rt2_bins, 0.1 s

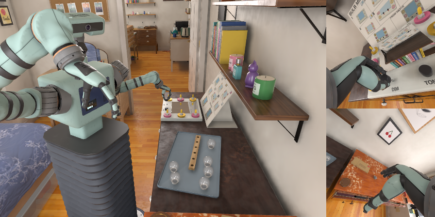R 452 -330 494, 0 0 -100, 100 0 0, 81, tips 13 -10 103, 18 89 104, 3 90 105. L 100 656 79, 0 0 -100, -64 -77 0, 16, tips 13 -22 104, 18 -51 106, 3 -51 106. Base. Camera 810 -661 713, -44 79 -43, 88 48 -2

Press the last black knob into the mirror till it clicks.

0 128 128 128 128 128 128 0 128 128 128 128 128 128 128 128 128 128 128 128 128 128 128 252 128 128 128 128 128 128 128 128 128 128 128 128
